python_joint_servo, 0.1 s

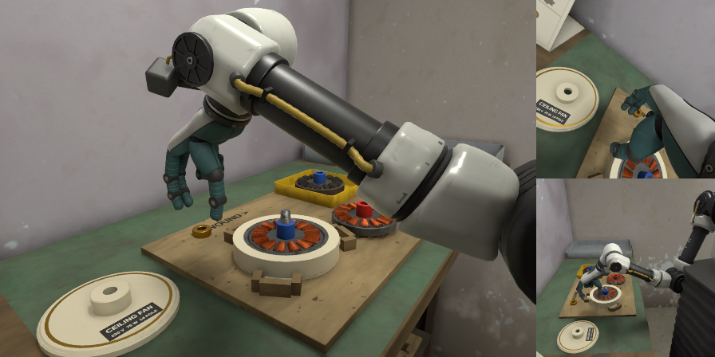R joints 17 -5 102 -15 -84 13, 513 -236 128, 0 0 -100, 96 -29 0, 57, tips 15 11 124, 24 83 126, 6 83 126, -10 40 66, -21 39 60. Torso joints 455. Base. Camera 231 122 295, 42 -86 -29, -90 -43 -3
arm.servo_j([0.301, -0.081, 1.788, -0.257, -1.462, 0.231])
arm.gripper.move(0.057)
arm.move_thumb(0.015, 0.011, 0.124)
arm.move_index(0.024, 0.083, 0.126)
arm.move_middle(0.006, 0.083, 0.126)
arm.move_ring(-0.010, 0.040, 0.066)
arm.move_little(-0.021, 0.039, 0.060)
torso.move(0.455)
base.move(0.000, 0.000, 0.000)

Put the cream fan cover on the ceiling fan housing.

arm.servo_j([0.389, -0.093, 1.691, -0.052, -1.432, -0.062])
arm.move_ring(-0.010, 0.040, 0.065)
arm.move_little(-0.022, 0.039, 0.059)
